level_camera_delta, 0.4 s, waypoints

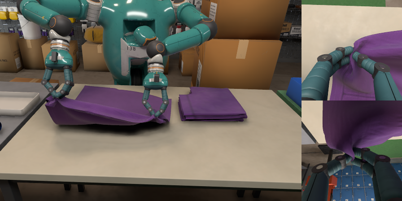R -301 342 697, 0 85 -53, 100 -1 -2, 0, tips 0 -7 142, 12 6 144, -12 5 144. L 29 428 740, 1 85 -53, -100 3 2, 0, tips 0 9 145, 12 -5 148, -12 -10 145. Base. Camera 533, 1 46 89, 100 -3 0

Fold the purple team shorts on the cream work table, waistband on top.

R501476536t500524485i500481491m500483491 L502486515498500501500t500486493i500515493m500506498 B500500500
